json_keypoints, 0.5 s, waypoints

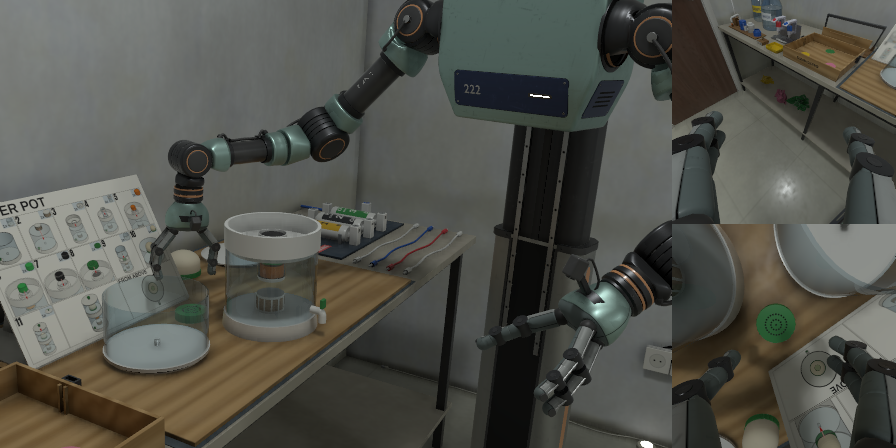R 469 -510 111, 6 0 -100, 94 -34 5, 97, tips 0 -57 146, 12 57 147, -12 56 146. L 565 293 232, 71 -44 -55, -54 -84 -2, 126, tips 0 75 145, 12 -74 147, -12 -74 147. Base. Camera 1259 620 597, -72 -65 -27, -68 73 5
{"right": {"points": [462.8, -510.2, 230.3, 414.7, -490.8, 107.4, 524.3, -529.9, 113.6], "thumb": [0.0, -57.2, 145.6], "index": [11.5, 56.6, 146.8], "middle": [-11.5, 56.2, 146.5]}, "left": {"points": [479.0, 346.2, 297.8, 525.3, 231.8, 230.6, 603.8, 355.0, 233.8], "thumb": [0.0, 75.1, 145.4], "index": [11.5, -74.1, 146.5], "middle": [-11.5, -74.1, 146.5]}, "base": [0.0, 0.0, 0.000]}

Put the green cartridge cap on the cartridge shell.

{"right": {"points": [467.8, -490.4, 183.0, 409.9, -481.6, 63.1, 525.7, -498.5, 63.0], "thumb": [0.0, -57.5, 145.6], "index": [11.5, 56.9, 146.7], "middle": [-11.5, 56.5, 146.4]}, "left": {"points": [479.7, 346.7, 297.2, 526.0, 232.4, 230.0, 604.5, 355.5, 233.2]}, "base": [0.0, 0.1, 0.000]}
